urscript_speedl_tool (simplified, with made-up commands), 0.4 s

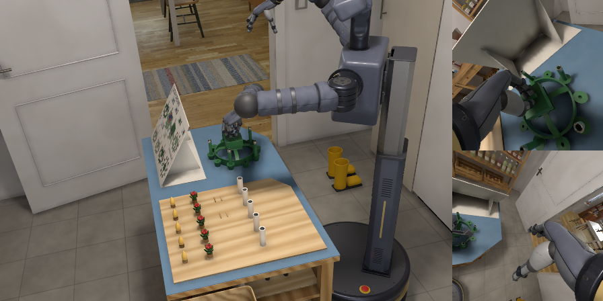R 104 680 2013, 0 100 0, -93 0 36, 96, tips 15 -12 123, 21 106 124, 4 106 125, -13 107 122, -28 104 102. L -52 1051 1770, 0 100 -1, 99 1 14, 6, tips 15 -36 123, 24 -57 125, 6 -57 125, -10 -43 56, -22 -42 51. Base. Camera 1161, -4 54 84, 100 8 0

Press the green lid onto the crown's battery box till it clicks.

right: speedl(in_tool([0.000, 0.000, 0.000, 0.00, 0.00, 0.00]), a=5)
right: rq_move(0)
right: set_thumb([0.000, 0.000, 0.000])
right: set_index([0.000, 0.000, 0.000])
right: set_middle([0.000, 0.000, 0.000])
right: set_ring([0.000, 0.000, 0.000])
right: set_little([0.000, 0.000, 0.000])
left: speedl(in_tool([0.000, 0.000, 0.013, 0.00, 0.00, 0.00]), a=5)
left: rq_move(255)
left: set_thumb([0.000, 0.000, 0.000])
left: set_index([0.000, 0.000, 0.000])
left: set_middle([0.000, 0.000, 0.000])
left: set_ring([0.000, 0.000, 0.000])
left: set_little([0.000, 0.000, 0.000])
set_base([0.000, 0.000, 0.000])
